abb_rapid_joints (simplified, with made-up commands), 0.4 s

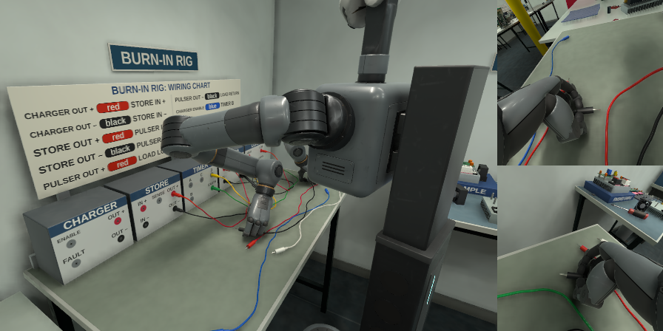R joints 75 69 -106 103 -108 84 16, 430 -333 -2, 32 -14 -94, -68 -72 -13, 0, tips 17 34 107, 25 56 108, 6 44 73, -13 40 65. L joints 69 47 -99 114 -105 95 50, 311 170 -2, 31 14 -94, 72 -68 14, 0, tips 17 -34 107, 25 -56 108, 6 -44 73, -13 -40 65. Torso joints 671. Base. Camera -243 677 495, 69 -64 -33, -68 -73 0
T_ROB_R: MoveAbsJ [74.8,68.7,-105.7,102.5,-108.2,83.9,15.6], v10, fine, tool0;
T_ROB_R: g_MoveTo 0.0;
T_ROB_R: Set_thumb [16.9,34.1,107.0];
T_ROB_R: Set_index [24.8,56.0,108.0];
T_ROB_R: Set_middle [5.6,43.7,73.2];
T_ROB_R: Set_ring [-13.1,40.0,65.5];
T_ROB_L: MoveAbsJ [68.8,47.3,-99.0,114.0,-105.0,95.5,49.9], v10, fine, tool0;
T_ROB_L: g_MoveTo 0.0;
T_ROB_L: Set_thumb [16.7,-34.3,107.0];
T_ROB_L: Set_index [24.8,-55.8,107.9];
T_ROB_L: Set_middle [5.6,-44.1,73.3];
T_ROB_L: Set_ring [-13.1,-40.0,65.3];
Set_torso [670.8];
Set_base [0.0,0.0,0.0];

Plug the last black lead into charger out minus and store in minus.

T_ROB_R: MoveAbsJ [74.8,68.7,-105.7,102.5,-108.2,83.8,15.5], v10, fine, tool0;
T_ROB_R: Set_thumb [18.7,43.2,103.1];
T_ROB_R: Set_index [23.7,47.5,103.7];
T_ROB_R: Set_middle [5.6,43.7,69.0];
T_ROB_R: Set_ring [-13.1,40.0,61.2];
T_ROB_L: MoveAbsJ [68.8,47.3,-99.0,113.9,-105.0,95.4,49.8], v10, fine, tool0;
T_ROB_L: Set_thumb [20.5,-50.8,98.5];
T_ROB_L: Set_index [23.8,-40.8,98.7];
T_ROB_L: Set_middle [5.6,-44.1,69.3];
T_ROB_L: Set_ring [-13.1,-40.0,61.1];
Set_base [-0.1,0.0,0.0];
